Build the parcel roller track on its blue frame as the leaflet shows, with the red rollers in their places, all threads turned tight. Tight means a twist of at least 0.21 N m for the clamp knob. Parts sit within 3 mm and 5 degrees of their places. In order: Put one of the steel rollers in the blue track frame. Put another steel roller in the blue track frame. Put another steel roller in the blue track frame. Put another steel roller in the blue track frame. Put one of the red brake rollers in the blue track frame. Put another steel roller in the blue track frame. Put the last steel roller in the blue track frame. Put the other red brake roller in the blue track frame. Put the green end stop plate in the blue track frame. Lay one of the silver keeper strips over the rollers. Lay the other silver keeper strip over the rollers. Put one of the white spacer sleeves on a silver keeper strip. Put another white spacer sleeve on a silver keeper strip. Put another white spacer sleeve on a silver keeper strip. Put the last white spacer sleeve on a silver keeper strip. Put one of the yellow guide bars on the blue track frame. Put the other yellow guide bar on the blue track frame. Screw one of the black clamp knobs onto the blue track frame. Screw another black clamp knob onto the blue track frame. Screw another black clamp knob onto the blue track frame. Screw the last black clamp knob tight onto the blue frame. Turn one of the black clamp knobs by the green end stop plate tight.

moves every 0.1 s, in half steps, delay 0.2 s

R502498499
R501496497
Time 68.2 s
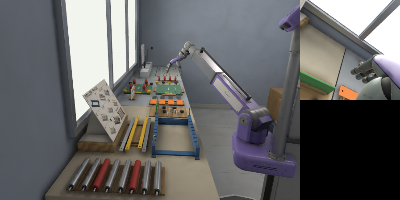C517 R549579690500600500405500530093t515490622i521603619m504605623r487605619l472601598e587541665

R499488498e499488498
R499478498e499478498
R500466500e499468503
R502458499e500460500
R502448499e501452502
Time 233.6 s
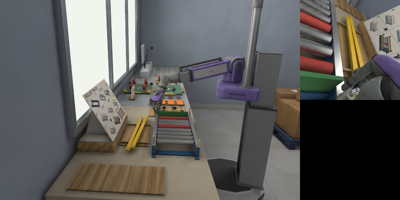C517 R515637631499600499439498421012t515534622i524561622m506561623r492528566l483531557e554583660

R503498501498500501500i500509500r499501506l500500505
Rl500501510
Ri499502500r499503507l499501507
R501488502t500499500l500501504
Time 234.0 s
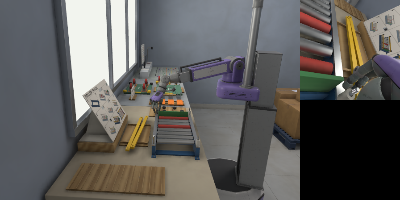C517 R516637631499600498439498421026t515528622i524568622m506568623r492528568l483530559e555583660

R501470502r500502504l500501502
R504444505r500501503l500501502
R511420513500494500500l500501502
R526430531500484500500l500501504
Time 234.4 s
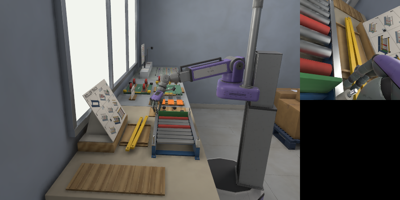C517 R516635631499600498439497421030t515526622i523570622m506570623r491531575l482531566e555581660

R548482559502468499500
R562534579502458499500l500500502
R569554587502454499500l500500501
R568556586502454499500l500500501
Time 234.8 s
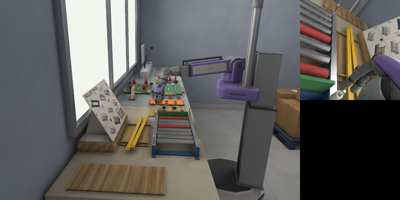C517 R521624637498600498448498414030t515526622i523570622m506570623r491532578l482532569e557572666

R565554582503456497500
R552550566503464497500
R532546539501478497500
R515536518
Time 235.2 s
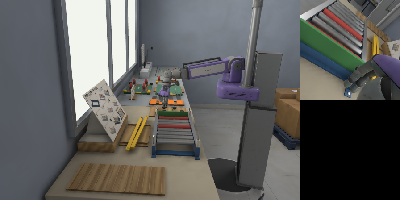C517 R534635653499600499477499403030t515526622i523570622m506570623r491532578l482532570e562580681

R505518507
hold
hold
hold
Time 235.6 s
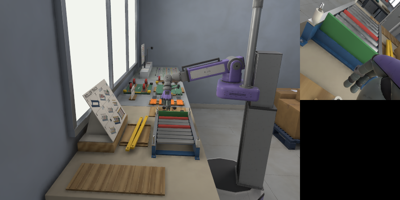C517 R538642658500600499487499401030t515526622i523570622m506570623r491532578l482532570e562586685

R500520500502498499500
R500540500t500501500i500502500m500498500
R500548500t500504500i500498500m500495500
R503540501t500508500i500495500m500492500
R503522501t500510500i500492500m500490500
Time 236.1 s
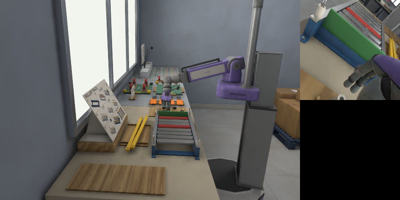C517 R538646658500600500488500401030t515526622i523571622m506570623r491532578l482532570e562589685

Rt500504500i500492500m500495500
Rt500503500i500492499m500496500
R501498502t500498500i500498500m501500500
Rt500501499i500502500m500499499
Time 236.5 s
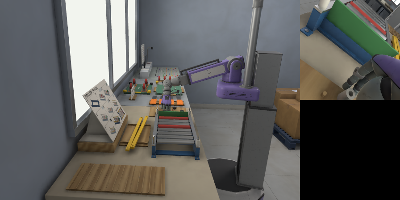C517 R538652658500600500488500401013t515534622i523564623m506561623r491532578l482532570e561594685

Rt501506497i500501500m500497498r500499498l500500499
Rt501510497i499497500m499495498r500499496l501499496
R500488500t501505499i500498500m500497499
R502466499t500503500r500499496l501499496
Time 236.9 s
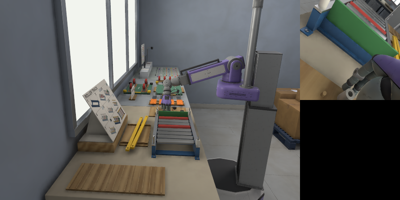C517 R538652658500600500488500401012t515534621i524563622m506560622r491532578l482532570e561594685

R499436492t500504499m500497499r500499496l501499496
R498408477t500506498i499497499m500496499r500499496
R491402452500502500500t500507497r500499496l501500496
R484412423500504500500t500508497i499497499m500495498r500499496l501500496
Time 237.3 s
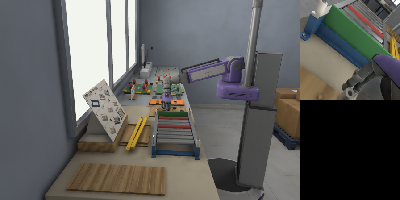C517 R538646658500600500488500401011t515535621i524562623m506559622r492530573l483531564e562588684

R477438400t500509497i499496499r500499496
R476462383498504501500r500499496l501500497
R473480378498504501500t500509497i500495499m500494498r500500496
R475486375498506501500r500500496
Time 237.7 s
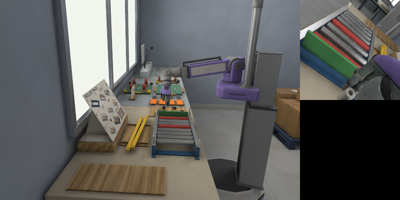C517 R534629644500600501486501401010t516536621i523562623m506559623r492529569l483531560e560574672

R475488375
R474490373498504501500
R473490376498504501500
R473490376498506501500
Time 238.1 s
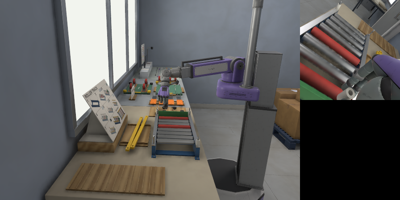C517 R529625619500600502483502402010t516536621i524562623m507558623r492529566l484531557e554572652

R473490376499506503500
R474490373
R474490373496504501500
R473490376496506501500
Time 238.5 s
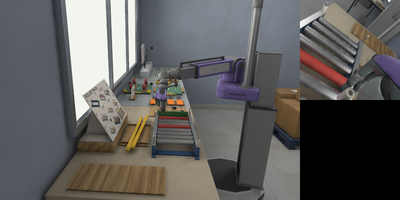C517 R523624593501600502480502402010t516536621i524562623m507558623r492528566l484531557e548571630

R473490376498506501500
R473490376498504501500
R474490373498504501500
R475490375498506501500
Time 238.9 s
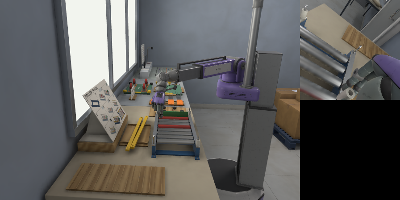C517 R517622568500600502476502403010t516536621i524562623m507558623r492528566l484531557e542569608

R474490373
R473490376499504503500
R474490379499504503500
R476492389498504501500
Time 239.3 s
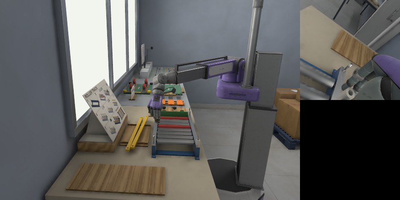C517 R512620543501600502473502404010t516536621i524562623m507558623r492528566l484531557e535568585

R482502417498504501500
R490518455
R498522484
Rt499505499i499498500m499496498r500500497
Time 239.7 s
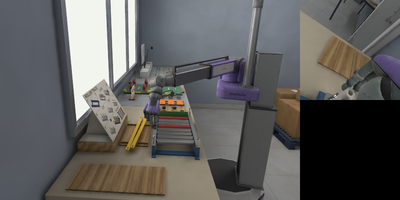C517 R506619521501600502471502404010t516536621i524562623m507558623r492528566l484531557e530567564

hold
hold
R501506502493500498500t499506498r499501498l500500501
R499514503489500498500
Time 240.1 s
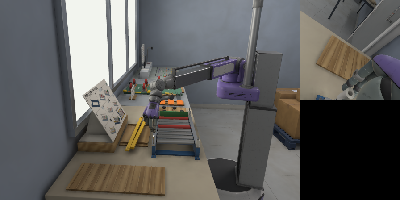C517 R506622518500600502470501404010t515535622i524562623m506558623r492528565l484531557e530570562

R500516504489500498500
R501514504
R501510504
R501508502
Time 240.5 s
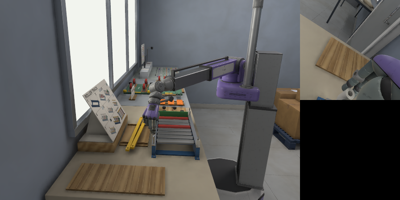C517 R506625518501600496471497405010t515535622i523562623m506558623r492529565l483531557e529573565

R501504502
hold
hold
R501512502
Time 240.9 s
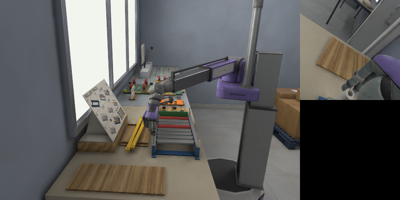C517 R506627519501600495471496405010t515535622i523562623m506558623r492529565l483531557e529575565

R501526502499500498500
R500538500501500497500
R500540500501500497500t500505499m500497499r500500499
R502534499501500497500t500502500i500499500m500499500l500500501
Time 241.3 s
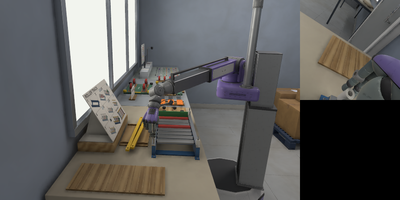C517 R506631519502600495470496405010t515535622i523562623m506558623r492529565l483531557e529578565

R503524501t500499500i500501500m500501500r499500500l500500499
R501512502r499500500l501500500
Rt500499499i500501500m500501499r500500499l501500500
Ri500502500m500501500r501500500
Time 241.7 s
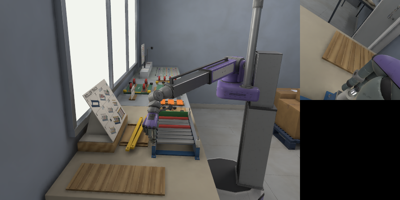C517 R506637518504600496470497405012t515534622i524562623m506559623r492529565l482531556e528584565

Rt500497500i500503500m500503500
Rt500494500i500506500m500508500r500500503l500500504
Rt500493500i500506500m500509500r499501507l500501508
Rr499501505l500500506
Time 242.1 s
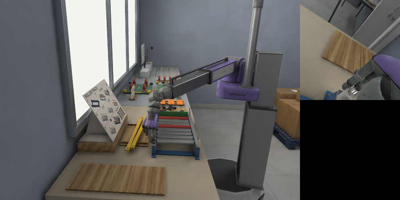C517 R506638518504600496470497405017t514532622i523565623m506562623r492529565l483530557e528585565

Rl500501509
R501490502r500501503
R501476502r500501503
R501458502r500501503l500502504
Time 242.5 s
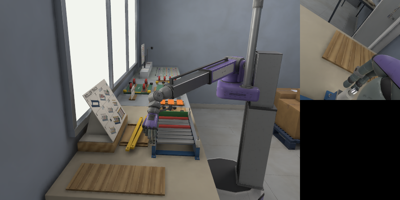C517 R506637518504600496470497405029t514526621i524570623m506570623r492530572l482531565e528585565

R503440501r500501503l500501502
R503436501l500501502
R503448501
R501468502
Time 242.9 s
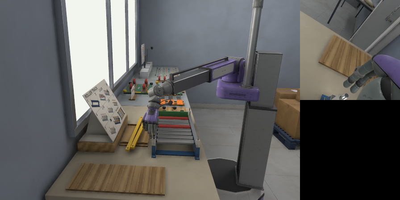C517 R506628518504600496470497405029t514526621i524570623m506570623r492531577l482532569e528578565

R501482502
hold
hold
hold
